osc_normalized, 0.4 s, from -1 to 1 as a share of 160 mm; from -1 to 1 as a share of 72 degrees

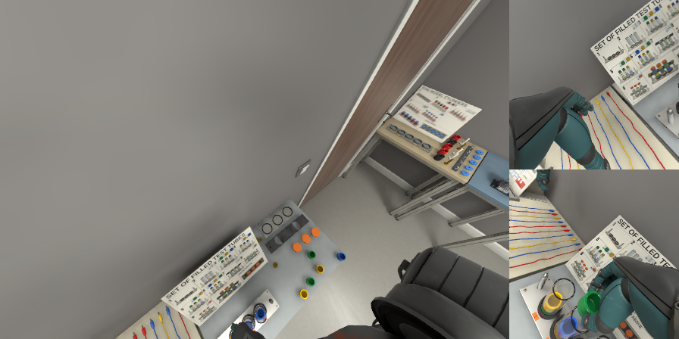R 112 83 190, 0 -1 -100, 89 46 0, 33, tips 15 22 124, 24 70 125, 6 70 125, -11 42 56. L 82 368 243, 0 0 -100, -100 2 0, 96, tips 15 12 123, 21 -106 124, 4 -106 125, -13 -107 122. Base. Camera 217 -43 1057, 45 -34 -83, -60 -80 0

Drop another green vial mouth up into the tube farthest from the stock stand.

[-0.007, 0.307, -0.093, 0.001, -0.006, 0.028, 0.61, 0.000, 0.000, 0.000, 0.000, 0.000, 0.000, 0.000, 0.000, 0.000, 0.000, 0.000, 0.000, 0.000, 0.000, 0.000, 0.000, 0.000, 0.000, -1.00, 0.000, 0.000, 0.000, 0.000, 0.000, 0.000, 0.000, 0.000, 0.000, 0.000, 0.000, 0.000, 0.000, 0.000, 0.000]
